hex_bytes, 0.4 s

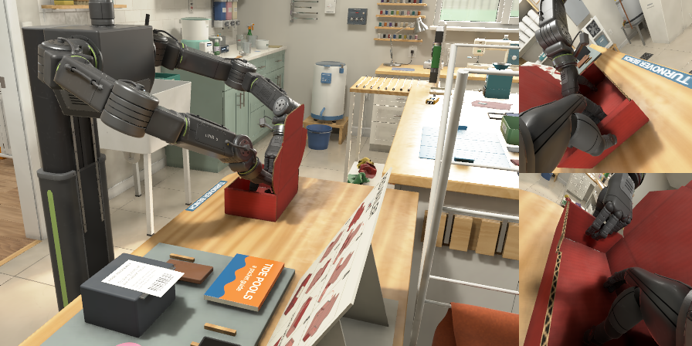R 22 521 1183, 2 100 1, 84 -2 55, 70, tips 13 -2 105, 20 81 105, 5 81 106, -8 34 56, -18 33 50. L 45 490 1325, -1 100 2, 34 -2 94, 5, tips 13 -28 104, 19 -46 103, 5 -46 103, -9 -37 47, -19 -35 43. Base. Camera 535, 1 34 94, 100 -2 0

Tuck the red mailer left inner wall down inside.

8057F37F9800800800178800800800800800800800800800800800800800800800800800868800800800FFF7F88118177FC7F3809800800800800800800800800800800800800
